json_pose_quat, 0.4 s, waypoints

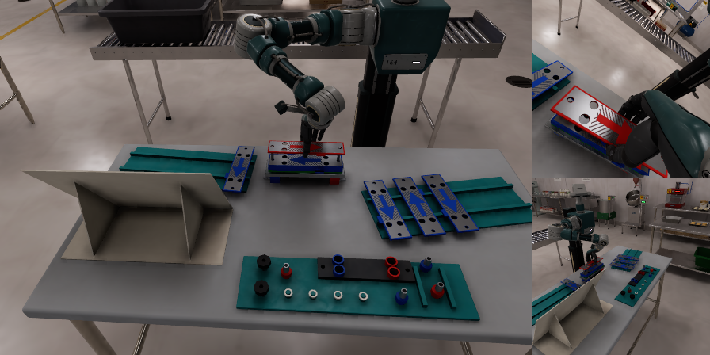R 398 -298 121, 2 -11 -99, -100 -3 -1, 51, tips 15 15 124, 20 81 125, 4 81 125, -12 80 122, -27 77 109. Base. Camera 1254 -326 751, -75 -8 -66, -7 100 -4
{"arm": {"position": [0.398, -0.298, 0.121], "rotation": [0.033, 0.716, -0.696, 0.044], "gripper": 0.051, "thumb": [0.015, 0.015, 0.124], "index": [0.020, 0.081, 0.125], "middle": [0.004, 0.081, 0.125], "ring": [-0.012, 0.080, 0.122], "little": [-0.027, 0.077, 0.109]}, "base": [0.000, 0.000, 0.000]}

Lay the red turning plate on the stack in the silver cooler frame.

{"arm": {"position": [0.398, -0.298, 0.083], "rotation": [0.033, 0.719, -0.693, 0.039], "gripper": 0.035, "thumb": [0.016, 0.036, 0.120], "index": [0.020, 0.069, 0.124], "middle": [0.004, 0.075, 0.124], "ring": [-0.012, 0.076, 0.121]}}
